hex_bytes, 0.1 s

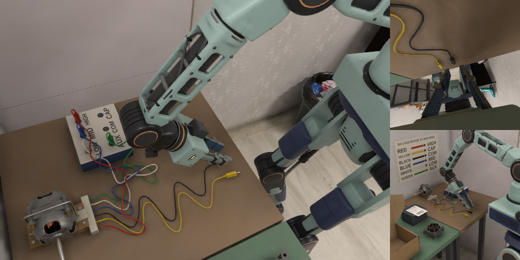R 127 651 432, 65 71 28, -40 0 92, 30. Base. Camera 705, 8 79 61, 100 -10 0

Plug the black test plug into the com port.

8397FD83B7EC7FF7EBC7C800800800
